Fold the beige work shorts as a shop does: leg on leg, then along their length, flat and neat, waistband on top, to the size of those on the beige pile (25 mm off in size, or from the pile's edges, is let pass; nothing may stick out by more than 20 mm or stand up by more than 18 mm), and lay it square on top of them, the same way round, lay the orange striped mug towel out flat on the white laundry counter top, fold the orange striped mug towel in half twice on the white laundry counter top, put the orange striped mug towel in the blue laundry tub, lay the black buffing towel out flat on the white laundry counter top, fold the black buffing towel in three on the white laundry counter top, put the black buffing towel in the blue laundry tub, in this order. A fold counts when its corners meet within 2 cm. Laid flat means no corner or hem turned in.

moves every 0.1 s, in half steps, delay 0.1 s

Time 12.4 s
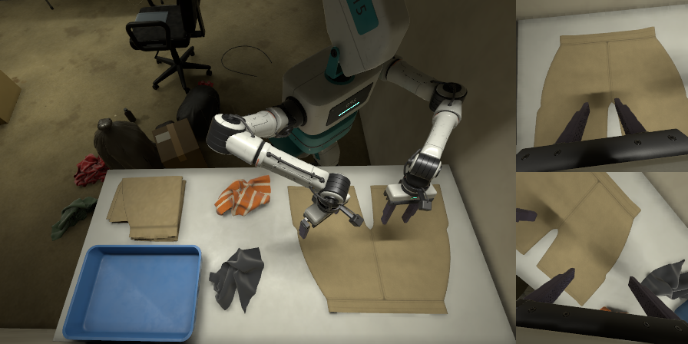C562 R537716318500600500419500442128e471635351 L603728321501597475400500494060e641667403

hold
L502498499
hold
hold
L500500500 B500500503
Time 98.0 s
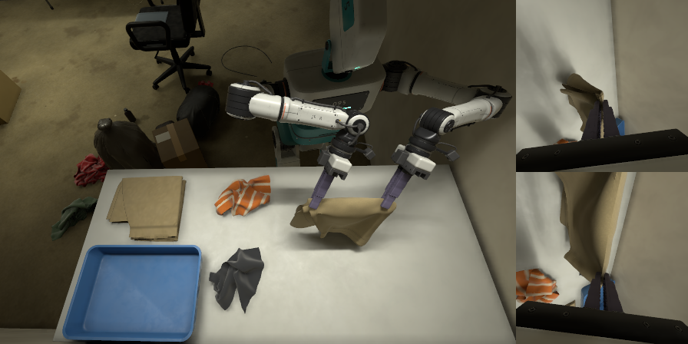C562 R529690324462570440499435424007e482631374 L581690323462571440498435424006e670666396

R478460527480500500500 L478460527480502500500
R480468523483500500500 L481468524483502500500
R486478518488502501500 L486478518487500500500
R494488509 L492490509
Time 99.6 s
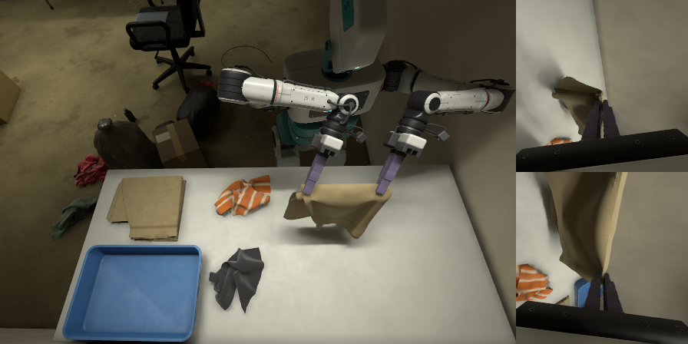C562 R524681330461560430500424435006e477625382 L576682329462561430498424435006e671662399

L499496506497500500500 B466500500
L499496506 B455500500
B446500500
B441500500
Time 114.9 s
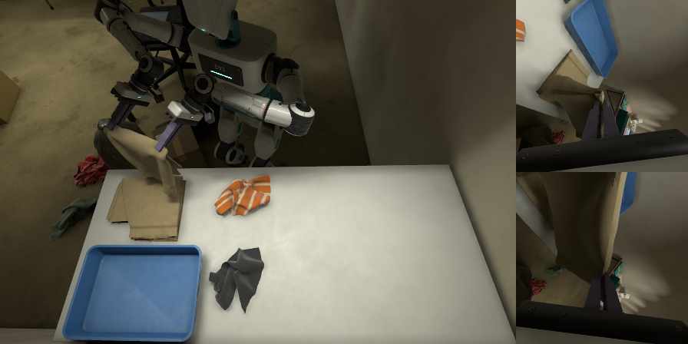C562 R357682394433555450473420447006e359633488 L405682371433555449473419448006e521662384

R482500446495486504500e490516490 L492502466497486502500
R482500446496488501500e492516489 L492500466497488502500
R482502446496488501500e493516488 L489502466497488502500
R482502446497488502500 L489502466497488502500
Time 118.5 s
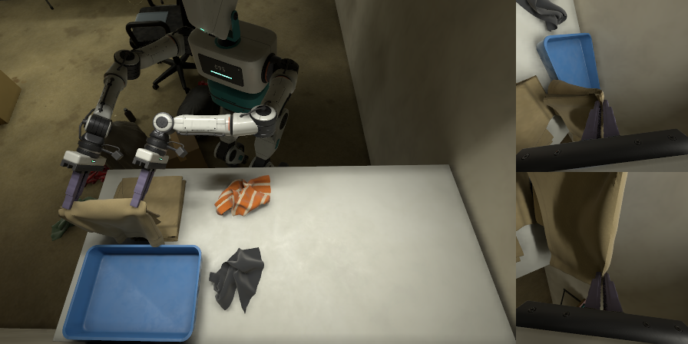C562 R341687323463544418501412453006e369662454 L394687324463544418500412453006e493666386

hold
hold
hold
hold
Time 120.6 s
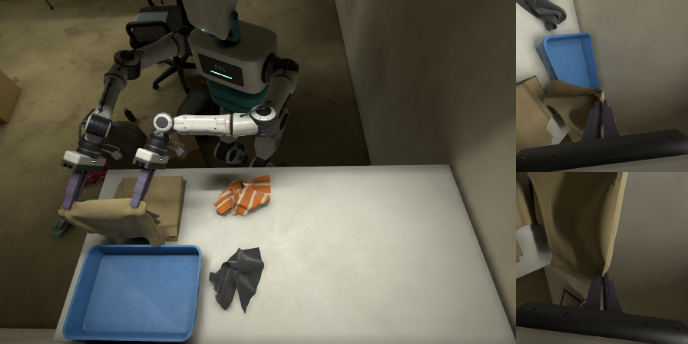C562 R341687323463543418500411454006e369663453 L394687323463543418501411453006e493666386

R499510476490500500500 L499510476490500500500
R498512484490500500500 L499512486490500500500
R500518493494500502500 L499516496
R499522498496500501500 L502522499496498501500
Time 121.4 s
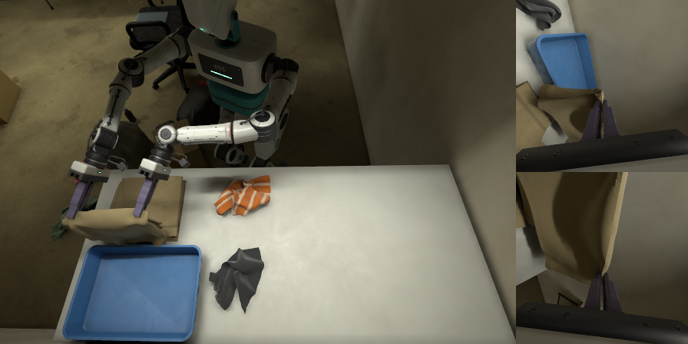C562 R340695318463536414501408461006e370669451 L394695319463536414500408461006e493672384

R500530500498500501500 L502530499496500501500
R500530500498500501500e499508498 L500530500e503508500
R498528501 L500528503e500504500
R500526503 L500526503e497510500
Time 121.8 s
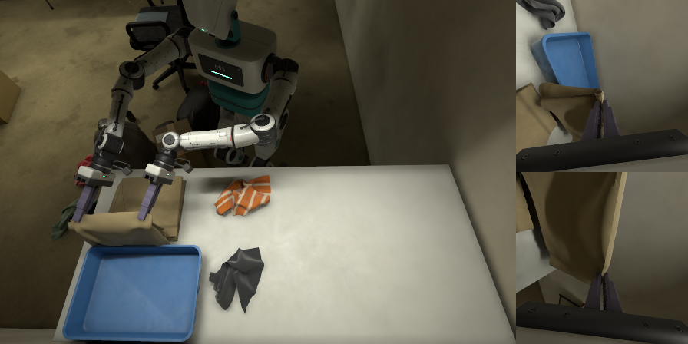C562 R341702318463535414500407462006e369672451 L394703318463535414500407463006e493675384

R501528504 L501528504e499516498
R500528503 L501528504
R500528503 L501528504
R501524504 L500522503
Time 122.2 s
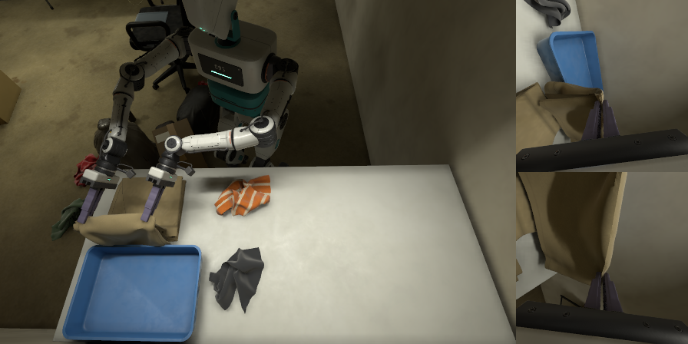C562 R340708319463535414501407462006e368674451 L394709319463535414500407462006e493678384

R500514503 L500516503
R500506503 L501508502
R500502500 L501502502
hold
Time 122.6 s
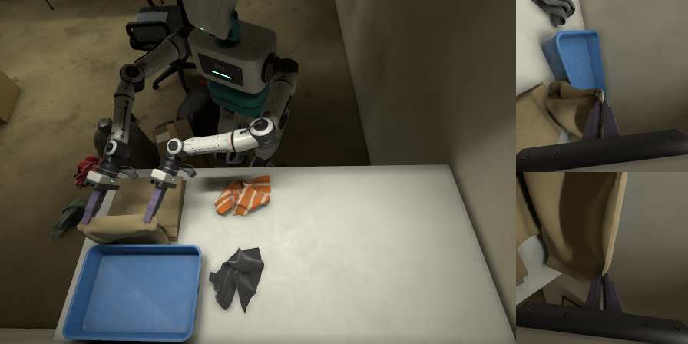C562 R340712319463535414500407462006e367676451 L394713320463535414500407463006e493680384

hold
hold
hold
hold
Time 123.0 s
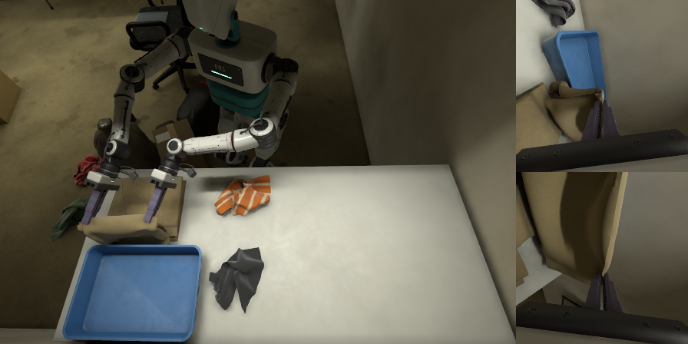C562 R340712319463535414500407462006e368676451 L394713320463535414500407462006e493680384

hold
hold
hold
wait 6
R499504506 L501506504
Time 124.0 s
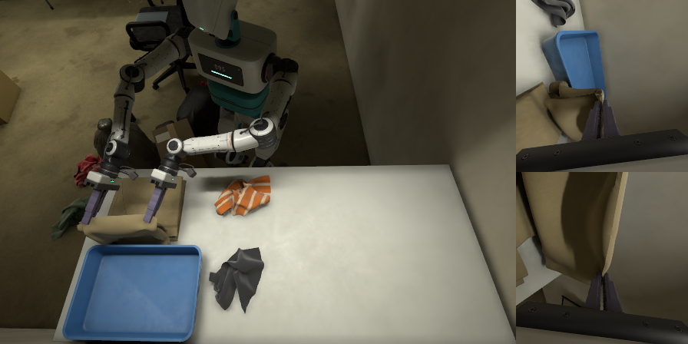C562 R341712319463535414500407462006e368676451 L394712320463535414500407463006e493680384

R500510510 L500510510
R499512518 L500512517
R499510526 L501510524
R499504528 L502506529
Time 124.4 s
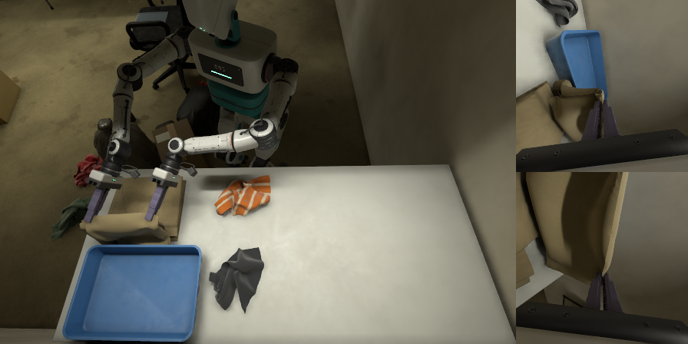C562 R341715322463535414501407462006e365676453 L394715323463535414500407463006e493681384

R500504530 L500504530
R500502530 L501502532
R500500530 L500502533
R501500532 L500500533
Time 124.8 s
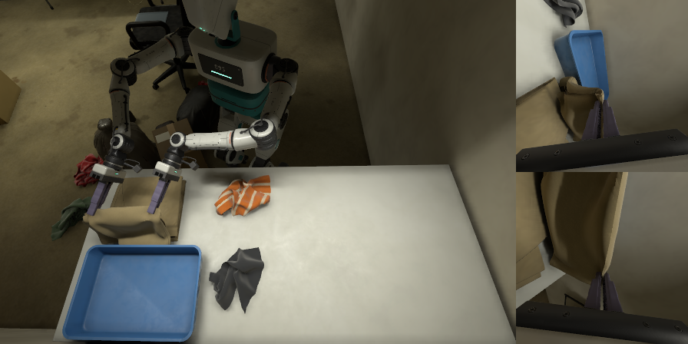C562 R341715329463535414501407463006e358674459 L394716330463535414500407463006e493681384

R501502532 L501502532e492482503
R498504531e478490524 L500504530e490474507
R498506531 L500504530
R500506530 L501506532
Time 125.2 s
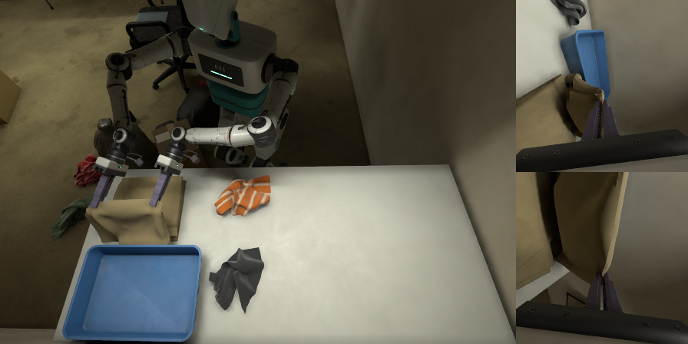C562 R341716336463534414501407463006e353673465 L394716336463534414500407463006e492678384

R500508530 L501508532
R498510531 L500508530e491486504
R500510530 L500508530e483478508
R500510527 L502510529e485488506
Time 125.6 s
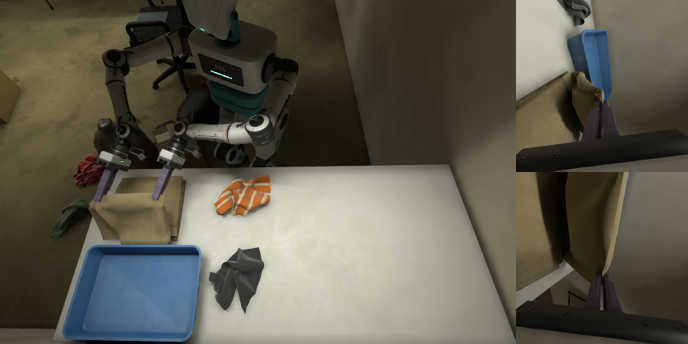C562 R341718343463535414501407463006e348673470 L394718343463534414500407463006e490677385

R500510527 L502510529
R499512528 L502510529
R499512528 L500512527e485494506
R500512527 L500514527e480482510
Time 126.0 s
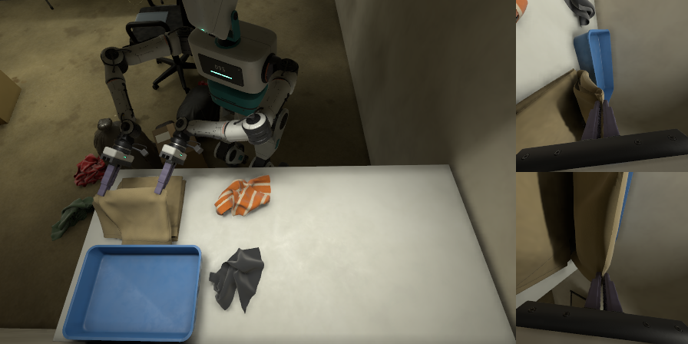C562 R341720348463535414501407463006e345674475 L394720349463535414500407463006e488676386

R500514527 L500514527
R499516526 L500516527
R499518526 L500518527
R499520526 L502518526
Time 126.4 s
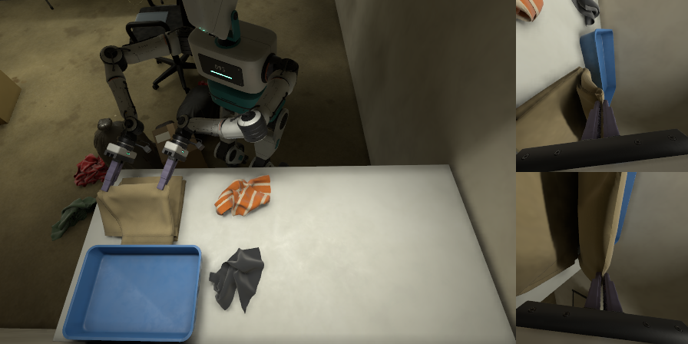C562 R341724355463535414501407463006e342676480 L394724356463535414500407463006e485674387

R501518524 L501518524e482498509
R502514519 L500516520e484484509
R498512514 L501510514e484488509
L500504507
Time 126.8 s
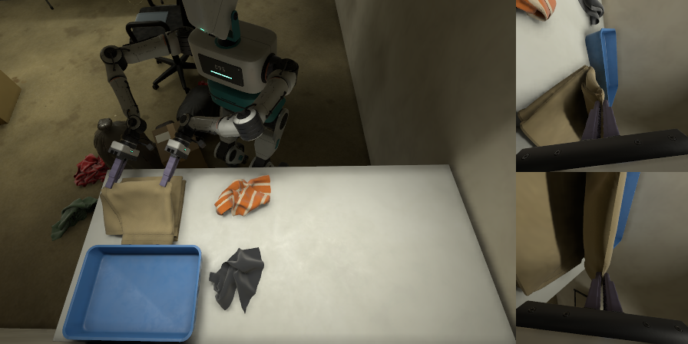C562 R341728360463535414501407463006e340678483 L394728360463534414500407463006e481674389

hold
R500498500
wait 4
R501502504 L501504504
R499508508 L502508509
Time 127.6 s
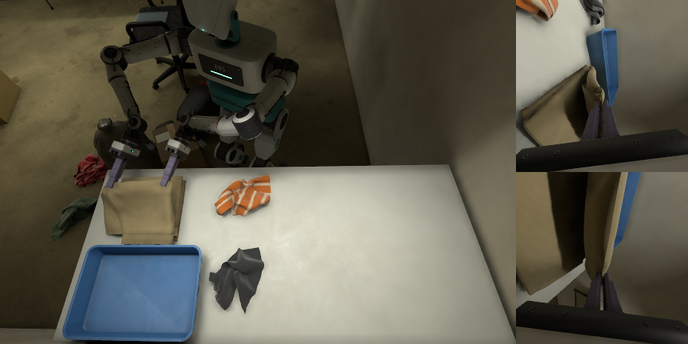C562 R341728360463535414501407462006e339678484 L394728361463535414500407463006e481673389

R500514513 L501512514
R500516517497500500500 L500514517
R499516518 L500516517
R499518518 L499518518497500500500
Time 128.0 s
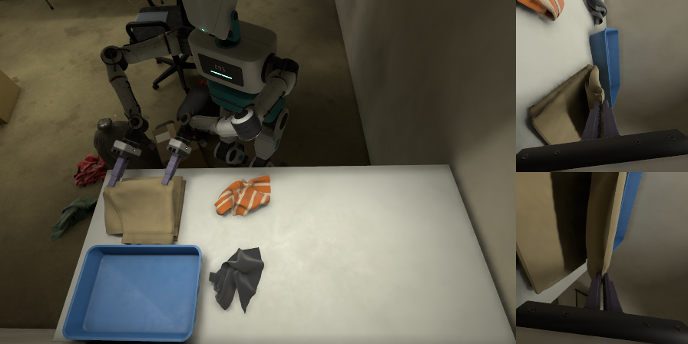C562 R341731363463534414500407463006e338680486 L395731364463535414500407463006e479675390

R500518517 L500518517e480508510
R500520517 L500518517e484496509
R500518517 L500518517e481498512
R500518517 L500518517e481500512
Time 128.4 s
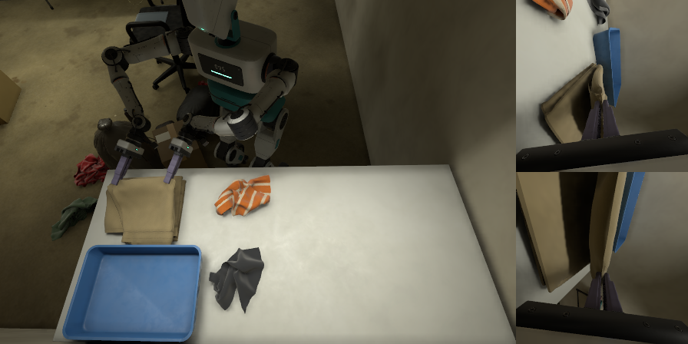C562 R341735367463534413500407464006e337683488 L394735367463534413500407464006e476676392

R499518516497500500500 L500518517498500501500e483506510
R499520516e498510507 L500518517
R499520516 L502520516
R502518516498500501500 L502518516
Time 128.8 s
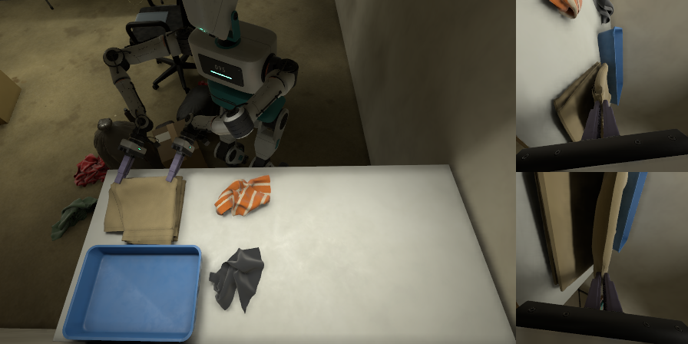C562 R341739371463533413500406465006e336685491 L394739371463533413500407464006e472677394

R500520517 L500520517497498500500
R499520516 L500520517
R500520513 L499520516
R500522513 L502522513
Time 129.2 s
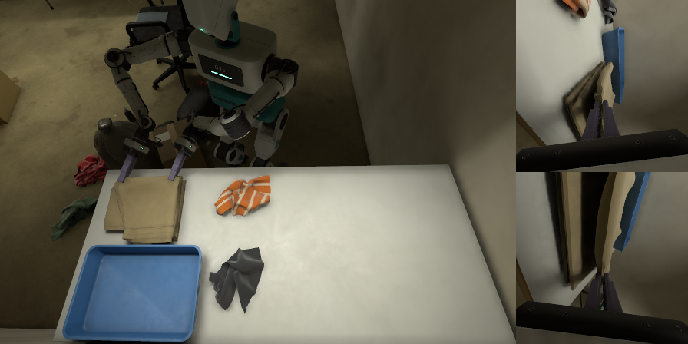C562 R341744374463532413500406465006e336688493 L394744375464532413500406465006e469681396

R500522513498500501500 L501522512
R501522512 L498520511
R500518507 L500518510
R499512506 L502514506
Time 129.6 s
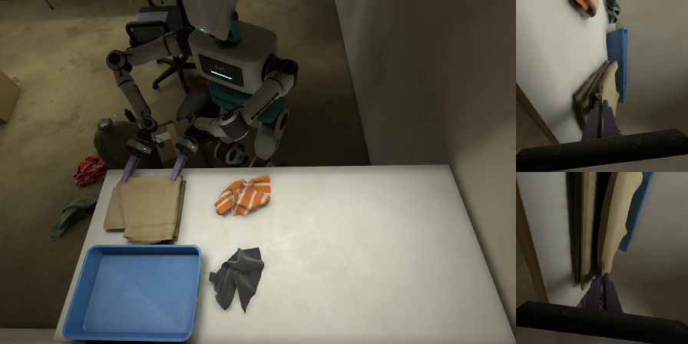C562 R341749377463532413501406466006e336691494 L394749377464532413500406466006e467685397

R500506503
L500502503
L500502503500500500500
hold
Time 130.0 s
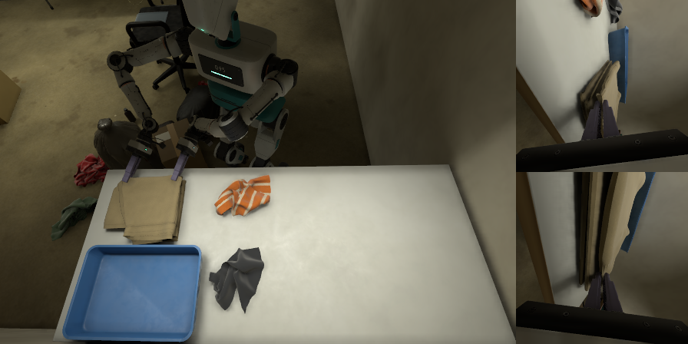C562 R341750377463532413501406466006e336692495 L395750378464532412501406466006e467686397

hold
hold
R501502502
hold
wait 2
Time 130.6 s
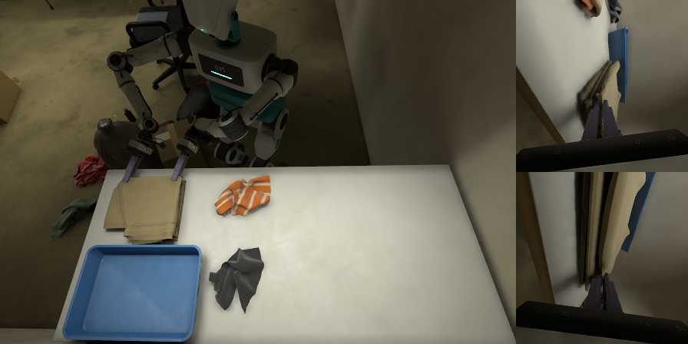C562 R341750377463531413501406466006e336693495 L395750378464531412500406466006e467686398

R500500503 L501500504
R499500508 L500500510
R498502511 L501502512
R500502510 L501502512
R500502510 L501502512
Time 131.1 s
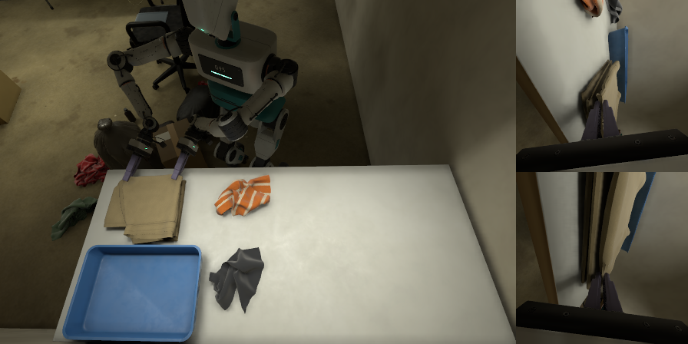C562 R341751379463531413501406466006e335693496 L395750379464531412501406466006e466687398

R500500510500500500507 L501502512500500500508
hold
R500498503500500500510 L501500504503500500510
R500496500500500500506 L500498503503500500506
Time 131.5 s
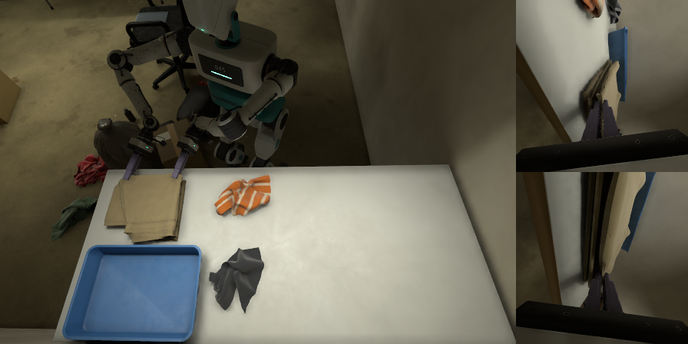C562 R341751380463531412501406466006e335693497 L395750381464531412501406467006e465687399

R500496500500500500514 L500496503502500499514
R500498500 L500500503
R500496500500500500512 L500496500500500500512
R500494500 L500496500
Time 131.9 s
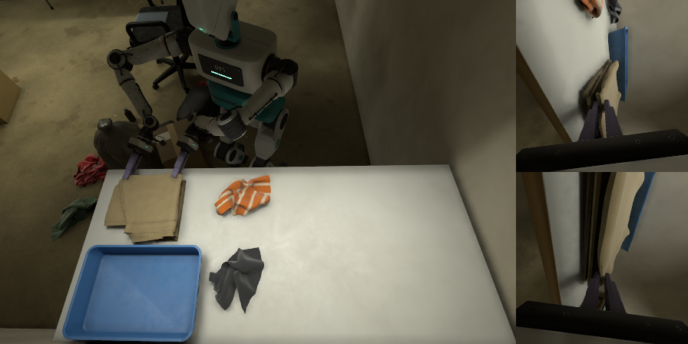C562 R341750381463532413501406466012e335692497 L395750381464532413500406466012e466686398

hold
hold
L501504502
R501500504 L502504506
R503500510 L504504512
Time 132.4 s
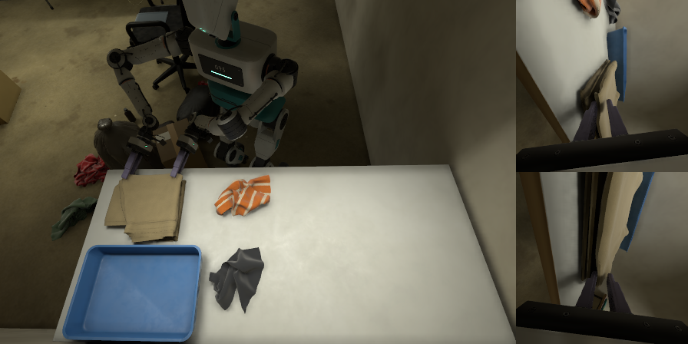C562 R342749381463532412501406466023e335692498 L395749381463531412500406467023e466686398

R505500516 L507504522
R507500522e497494512 L509504528
R507498522 L509504528e492494506
R508496521 L508502524503500500503e490488507
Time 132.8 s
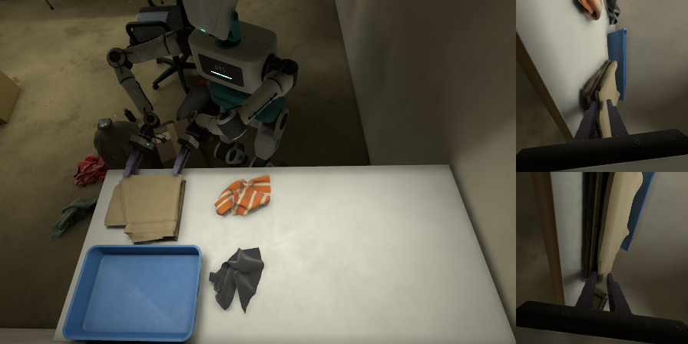C562 R342749384463532413501406466024e334692500 L396749384463531412500406467024e465686399

R508498521504500499500 L507496520504500499503
R507496520507500500503 L509494518507500500500
R509494518510500500500 L509494518510500500500e504488495
R507492520511500502505 L509490518511500502500
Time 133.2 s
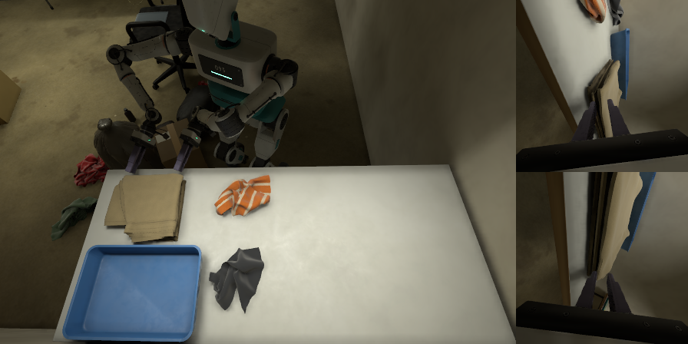C562 R344749388463533413500407464024e334690503 L397749389463534413500407464027e464684400

R506488518510500500500 L509486518511500502500e501474502
R508486517510500500500 L508486517510500500503e500468503
R507486512510500500500 L505486514507500500500
R504490509507500500500 L504490509506498501500
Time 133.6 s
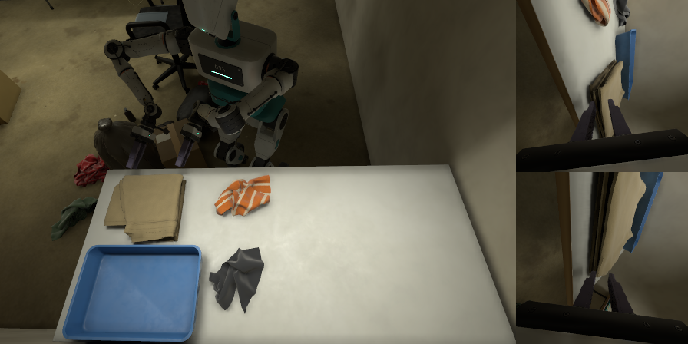C562 R346746393463541416501410456029e333686505 L399746393462541417500410455030e465679399

R504494505 L502494503
L501498502502500499500
L500500500
hold
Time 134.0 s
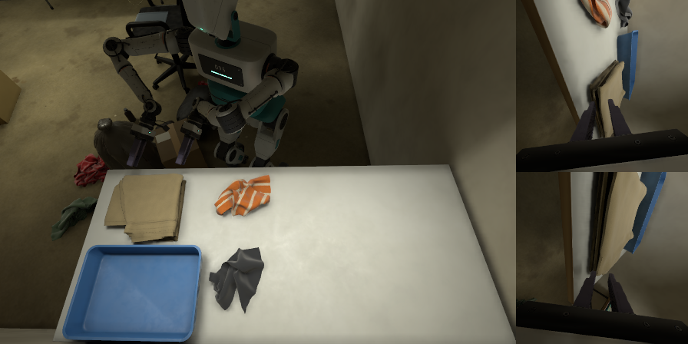C562 R347745394464544418500412453029e333684506 L400744395463544418501412453030e465677399

hold
hold
hold
L499502498
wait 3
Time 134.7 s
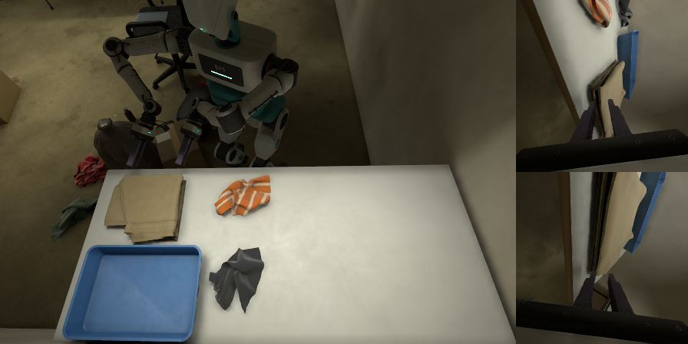C562 R347744394464543418500412453029e333684506 L400745394463544418500412453030e466678399

R499494496502502496500 L506492498502502496503e506480498
R497486492504506489497 L512484496507502492506e519464488
R499476488504508482500 L520474493513504488500e534454482
R498472484506510478500 L523468490516506485510e551454472
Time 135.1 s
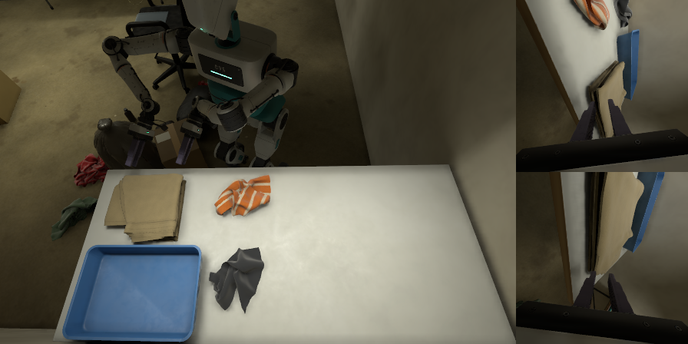C562 R347743393464546419496412452029e333682506 L401743394463547419497413451030e467674398

R500472483508510477497 L526464491518508484500e558460471
R501472482506510475494 L527466490517508482503e558460477
R500474480506510475500 L526468491517506482500
R500476480508510477500 L526470491518506484504
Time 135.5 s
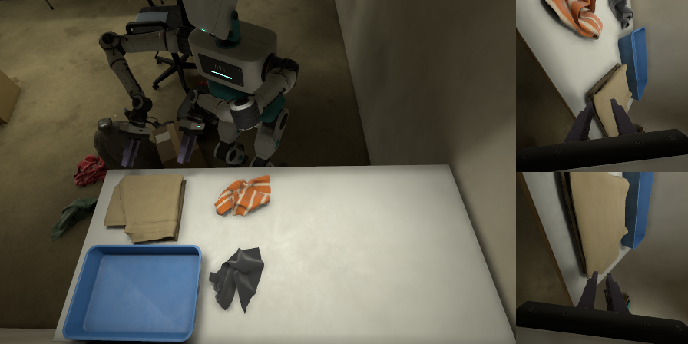C562 R346736389467557425474418449020e334676503 L408735392467562429482422440043e479664392

R503482478508510477500 L527474490518506484500
R503486478506510475495 L527476490517508482504
R502492479506510475500 L527478490517508482500
R502496476504510475500 L527482490515508484500
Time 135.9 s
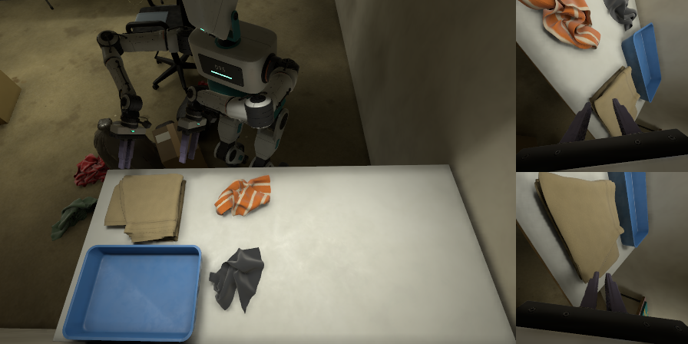C562 R347732384473567430456427448015e335672499 L414729389472575440469434431051e491658389

R504498472499510476500 L527484490512508486500
R501500472496512478497 L527484490509510488504
R504500469496514478500e506502478 L527486490506512488500
R506502468495514476500e508500477 L529486488506512488500
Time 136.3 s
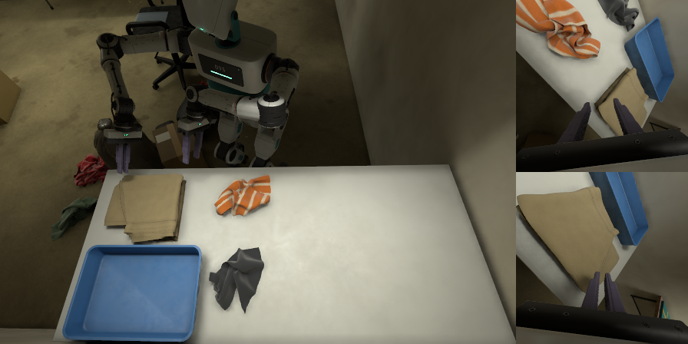C562 R347732378480570432439437453012e336672495 L420725387476583449457444429055e500656387

R505502466493514478500 L529486488506512488500
R505502466493512478497 L527486490506512488504
R508502464493512478500 L527488490506512488500
R508504464495514476500 L529490488506512488500
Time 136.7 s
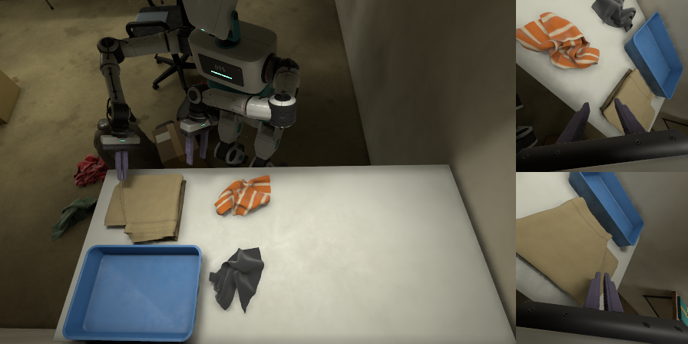C562 R349732370486570430424447462008e338673489 L426722385479587455446452431059e508655386

R508502461495514476500 L530490487506512488500
R507502462493512478500 L529488488506512488504
R508502461493512478500 L529490488506512488500
R508502461495514476503 L529492488506512488500
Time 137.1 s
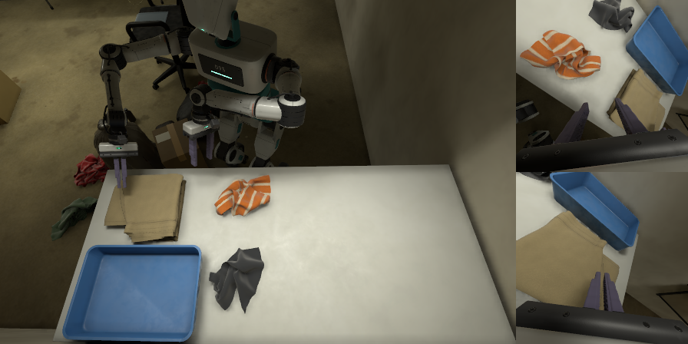C562 R350733362491569428412461473008e340676484 L432719382483591461435460435063e515655386

R508502461494514479503 L530492487506512488500
R508504461494512479492 L530492487506512488505
R508502461493512478500 L528494487506512488500
R507502462493514478500 L529496486506512488500e517496502
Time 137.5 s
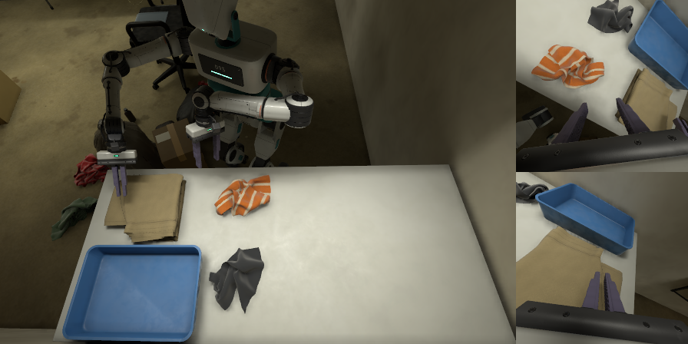C562 R352734353495568426404476484007e343679477 L439718379488594467426470440068e520656386

R508502464495514476500 L529498486506514488500
R508504467494514479500 L528498484506514488505
R506504465494514485500 L528500484507516490500
R505504466496512491500 L525500484508520491503
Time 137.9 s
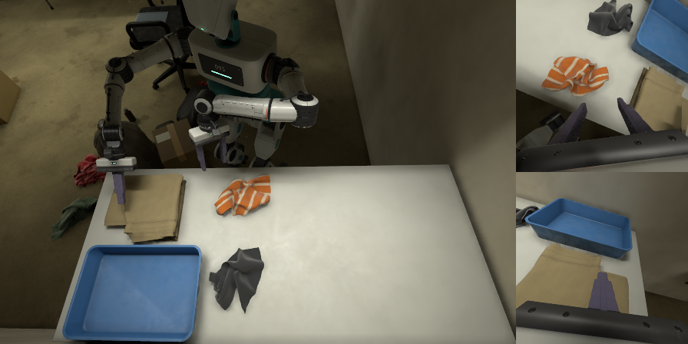C562 R354735345498565424400492495000e346683472 L445717376493596473417479448073e524656386

R504506469498512494500e523500470 L527500482510522493500
R504508469498514497500 L524500482511524494503
R503508468497514500500 L524500482511524494500
R503510468499514498500 L524500479511524494503
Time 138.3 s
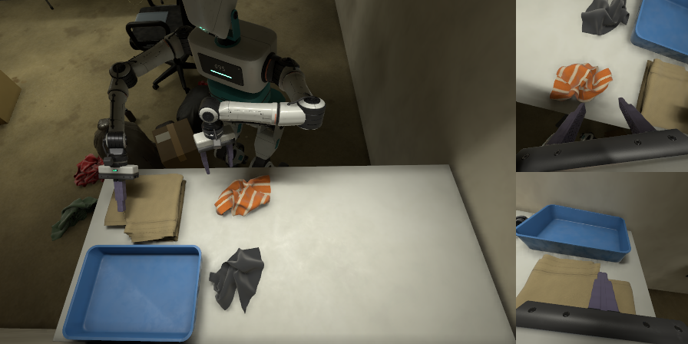C562 R355736338494563423400496505000e351684465 L451717372494598481408487462079e529658386

R504510469498514497500 L524500479511524494500
R506510471497514500500 L526500478508524494504
R504512472497512500500 L525500476508524494500
R503512470498512497500 L525500476511524494503
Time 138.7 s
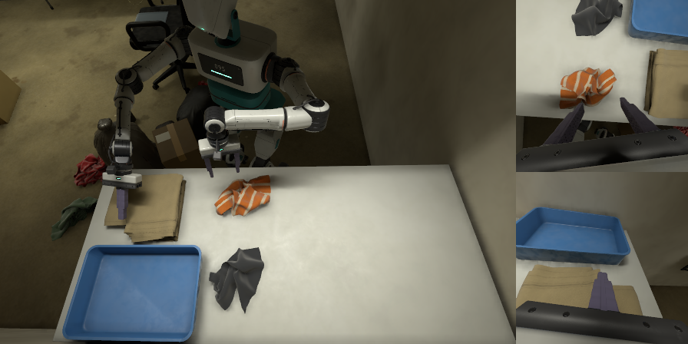C562 R356738331486562423401497515000e358685458 L457717367496599490402494479086e533661386

R503514470498514497500 L524502475511524494500
R507512472499514498500 L525500476509524496500
R506510478499510498500 L520500480506518495500
R504508485497508500500 L514500485505512496500
